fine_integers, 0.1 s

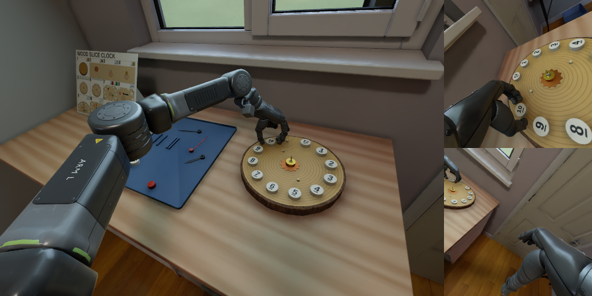R 300 -379 362, 1 0 -100, 100 0 1, 96, tips 15 -12 123, 21 106 124, 4 106 125, -13 107 122, -28 104 102. L 682 180 48, 0 0 -100, -53 85 0, 38, tips 15 -20 124, 24 -73 125, 6 -73 125, -10 -42 58, -22 -41 53. Base. Head 29 30. Camera 173 42 466, 64 41 -65, 47 -88 -10
29959,-37939,36157,22219,22185,94,9600,1494,-1205,12306,2112,10566,12424,394,10633,12532,-1255,10669,12162,-2815,10436,10223,68173,18031,4814,-8723,30139,-31,3771,1454,-2020,12412,2438,-7256,12549,592,-7326,12490,-970,-4214,5790,-2176,-4079,5259,0,0,0,5009,5313

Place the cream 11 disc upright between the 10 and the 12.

29955,-37953,36147,22219,22186,96,9600,1492,-1200,12307,2113,10562,12425,393,10631,12533,-1256,10666,12164,-2816,10434,10224,68197,18001,4841,-8721,30133,-39,3885,1506,-1969,12462,2412,-7370,12599,591,-7284,12521,-970,-4114,6190,-2176,-3979,5559,4,-1,-1,4989,5312
